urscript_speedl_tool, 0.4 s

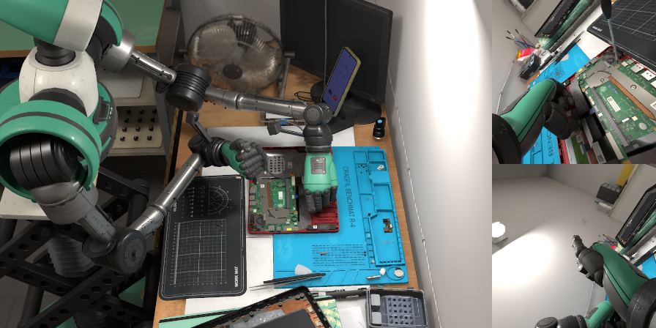R 2 1023 1163, 92 -38 0, -6 -14 -99, 0, tips 54 100 77, 23 46 56, 5 45 53, -12 42 47, -29 41 44. L 86 1236 1175, 0 100 1, 3 -1 100, 1, tips 18 -35 106, 18 -59 108, 7 -43 74, -10 -40 65, -21 -39 59. Base. Camera 1246, -4 68 73, 100 6 0

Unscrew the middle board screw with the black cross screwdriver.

speedl(in_tool([-0.011, -0.007, -0.003, 0.11, 0.02, 0.05]), a=5) # right
rq_move(255) # right
set_thumb([0.000, 0.000, 0.000]) # right
set_index([0.000, 0.000, 0.000]) # right
set_middle([0.000, 0.000, 0.000]) # right
set_ring([0.000, 0.000, 0.000]) # right
set_little([0.000, 0.000, 0.000]) # right
speedl(in_tool([0.000, 0.000, 0.000, 0.00, 0.00, 0.00]), a=5) # left
rq_move(248) # left
set_thumb([0.000, 0.000, 0.000]) # left
set_index([0.000, 0.000, 0.000]) # left
set_middle([0.000, 0.000, 0.000]) # left
set_ring([0.000, 0.000, 0.000]) # left
set_little([0.000, 0.000, 0.000]) # left
set_base([0.000, 0.000, 0.000])
